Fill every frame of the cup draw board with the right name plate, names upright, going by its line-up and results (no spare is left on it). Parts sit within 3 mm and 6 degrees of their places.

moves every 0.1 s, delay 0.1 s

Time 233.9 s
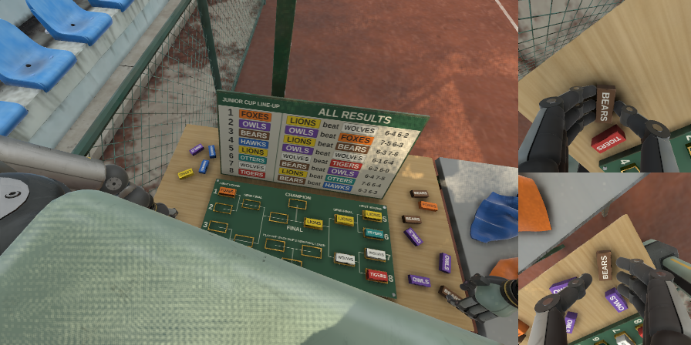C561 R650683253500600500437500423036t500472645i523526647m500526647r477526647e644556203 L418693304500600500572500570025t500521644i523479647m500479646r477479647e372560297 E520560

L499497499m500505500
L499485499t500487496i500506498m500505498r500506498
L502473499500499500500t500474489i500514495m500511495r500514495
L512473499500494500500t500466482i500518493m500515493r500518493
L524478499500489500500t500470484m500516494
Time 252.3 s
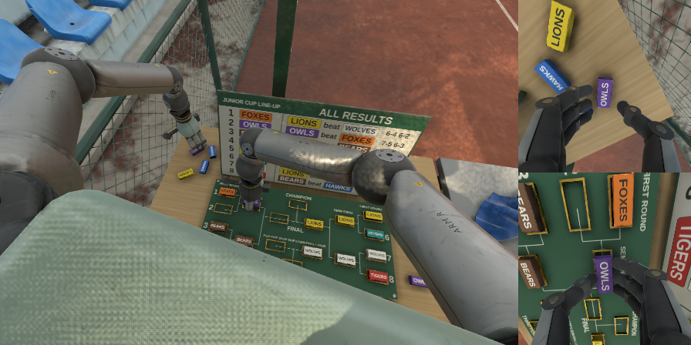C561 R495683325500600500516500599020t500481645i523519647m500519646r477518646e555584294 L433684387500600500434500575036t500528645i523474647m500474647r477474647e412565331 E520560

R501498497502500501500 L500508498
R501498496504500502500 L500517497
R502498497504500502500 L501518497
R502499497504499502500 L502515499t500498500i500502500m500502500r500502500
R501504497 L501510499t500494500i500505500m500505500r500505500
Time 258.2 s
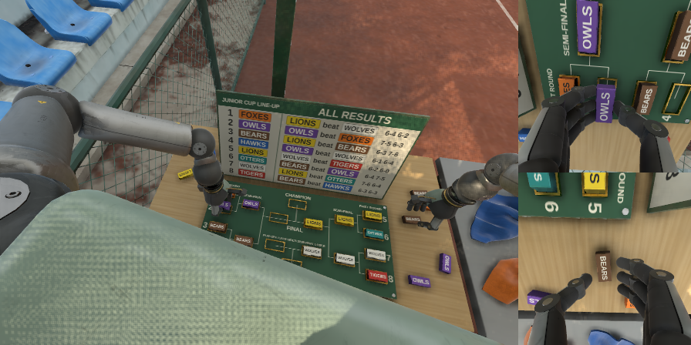C561 R639685313500600500506500600036t500472645i523526647m500526647r477526647e634569252 L467685320500600500483500401020t500519644i523481646m500482646r477482646e401577323 E520560

R499515499t500501500i500498500m500498500r500498500 L500510499t500483494i500510497m500511497r500511497
R500510500t500505500i500494500m500495500r500494500 L499507500t500494498i500503499m500504499r500504499
R500506498t500508500 L499505500t500501500i500499500m500499500r500499500
R499502499t500505500i500494500m500495500r500495500 L499502499
Rt500505500i500494500m500495500r500494500 Li500499500m500499500r500499500
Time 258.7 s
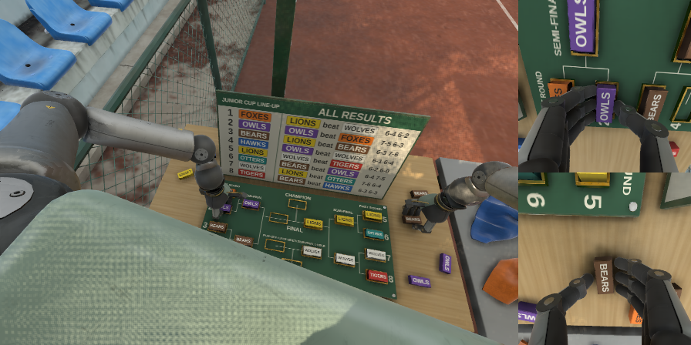C561 R639692312500600499506501600028t500477645i523521647m500522647r477522647e632573255 L467690320500600500482500402023t500521645i523480647m500481647r477481647e402579322 E520560

Rt500505500m500495500 Lt500500499i500499500m500499500r500499500
Rt500505499i500497499m500498500r500497499 Lt500503500i500497500m500497500r500497500
Rt500518493i500491497m500492497r500492497 Lt500506500i500494500m500493500r500493500
R500497499t500528486i500486494m500487495r500486494 L500498499t500508500
R500484499t500526488m500488495r500487495 L500485499t500506500m500496500r500496500
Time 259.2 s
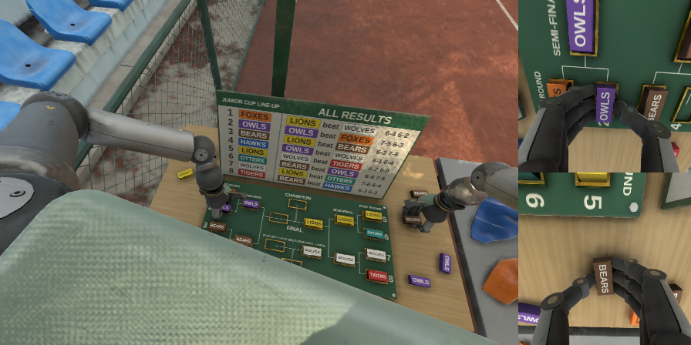C561 R639692312500600500506500600022t500479645i523518647m500519647r477519647e632573255 L466690320500600500482500402028t500523644i523477647m500477647r477478647e402579322 E520560

R497472500t500524489i500486495m500487496r500486495 L498473501501499500500t500502500i500499500m500499500
R486471499 L487475510501495500500
R471477499500501500500 L475484521500489500500
R455484500500502500500 L463491533499484500500
R442489501e497498507 L455495541499481500500e477481488
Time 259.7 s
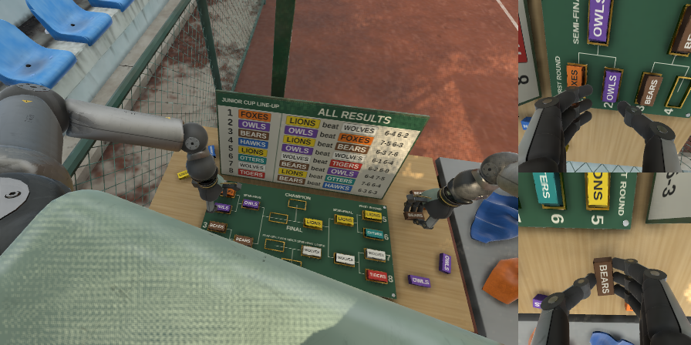C561 R633682312500600500507500600020t500481644i523518647m500518646r477519647e635567251 L461680325500600501490501400037t500528645i523474647m500474647r477474647e395573320 E520560

R437494500500501500500e493502514 L451498545500479500500e480483488
R436498500500502500500t500522490e489506518 L451499545501479500500e484488489
R438500499 L458502537500482500500e491494493
R437500499500501501500 L464504531500484500500e496498497
R438500499500502501500 L473506524501488500500
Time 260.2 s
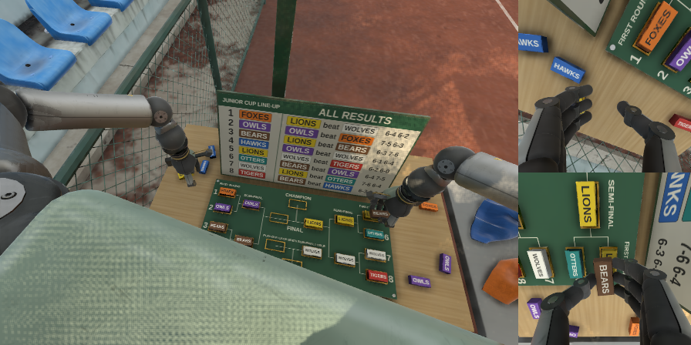C561 R597679313500600500510500600020t500480644i523518647m500518646r477519647e630570259 L435680349500600499530499405037t500528645i523474647m500474647r477474647e386566313 E520560

R437499499 L480507518501491500500
R438499500499501500500 L488506511500494500500
R438500500499501500500e467511533 L493504506500496501500
R438499500500502500500e465510532 L497502503
R438499499e461512530 L498500501501499500500
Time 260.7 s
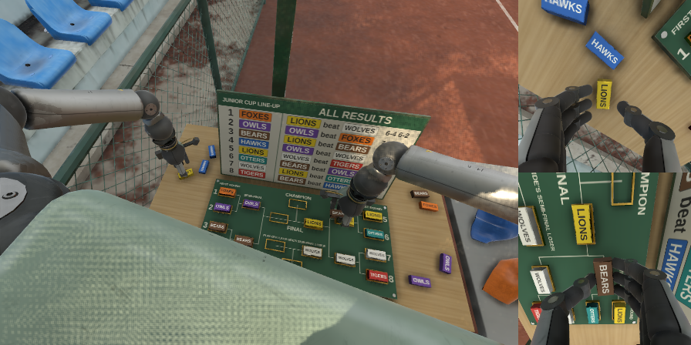C561 R566679312500600499512500599020t500480644i523518647m500518646r477519647e619576272 L426684357500600499542499409037t500528645i523474647m500474647r477474647e386566313 E520560

R437499498500501500500e458513528
R439499499500502500500e455511526
R447502500e458510521
R455504500
R465506499500501501500
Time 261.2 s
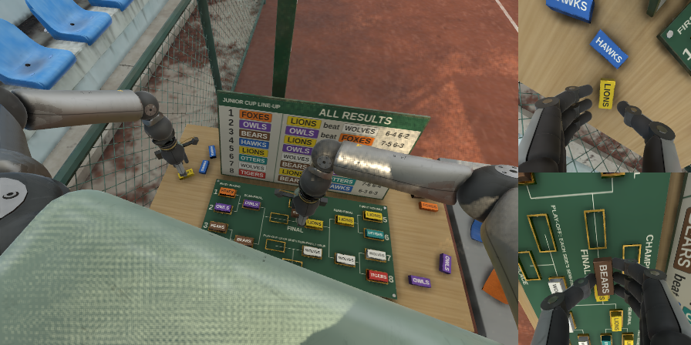C561 R531680313500600500515500599020t500480644i523518647m500518646r477519647e592584287 L426684357500600500543500410037t500528645i523474647m500474647r477474647e387566313 E520560

R475506499
R484505499 L501499498
R490504498501500500500
R495502498
R498500499
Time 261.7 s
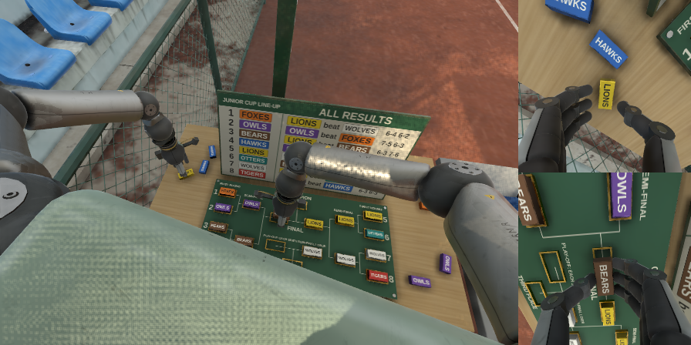C561 R520683312500600500516500599020t500480644i523518647m500518646r477519647e585586289 L426684357500600500543500410037t500528645i523474647m500474647r477474647e387566313 E520560

hold
hold
hold
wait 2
R502500499 L502498498
hold
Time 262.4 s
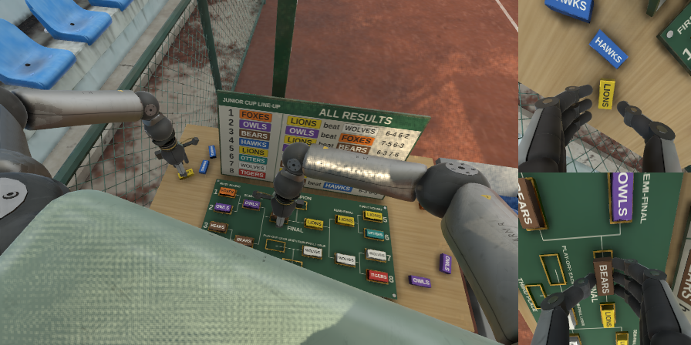C561 R520683313500600500516500599020t500480644i523518647m500518646r477519647e584587289 L426684357500600500543500410037t500528645i523474647m500474647r477474647e387567313 E520560

R501499498
hold
hold
R499506499500501500500 L499508498
R498512499 L499516497500501500500
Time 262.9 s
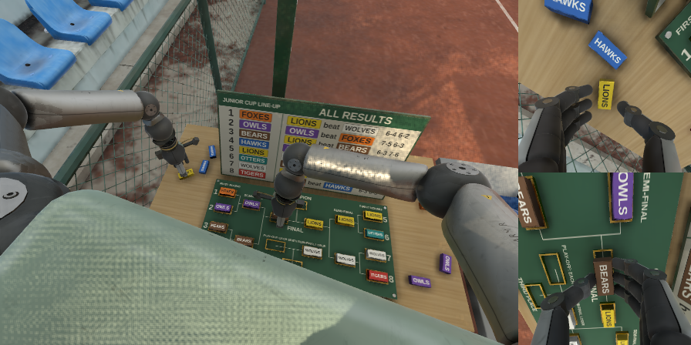C561 R520684313500600500517500599020t500480644i523518647m500518646r477519647e584587289 L426685357500600500543500410037t500528645i523474647m500474647r477474647e387567313 E520560

R499513498500501500500 L500518497
R500510498t500517494i500490497m500490497r500490497 L501515499t500499501i500502500m500502500r500502500
R501507499t500506498i500496499m500497499r500497499 L501510499t500496501i500505500m500506500r500506500
R501504499t500499500i500501500m500501500r500501500 L500506498t500492500i500505500
R501502498 Lt500495500i500505500m500506500r500506500
